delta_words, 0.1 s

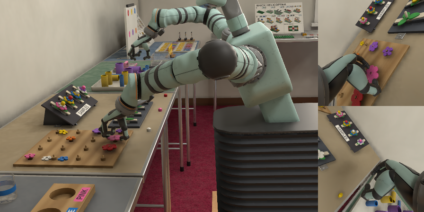R -97 301 1774, 0 100 0, -100 0 -4, 17, tips 14 18 90, 14 60 91, 6 36 62. L -155 440 1179, 0 100 0, 93 0 -37, 20, tips 13 -16 91, 14 -61 92, 5 -37 58. Base. Camera 453, -1 28 96, 100 4 0

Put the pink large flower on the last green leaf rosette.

R right 0 close 1i500500500m500500499 L right 1 up 13 away 4 tipaway 0 close 15t500498499i500503500m500500498 B500500500
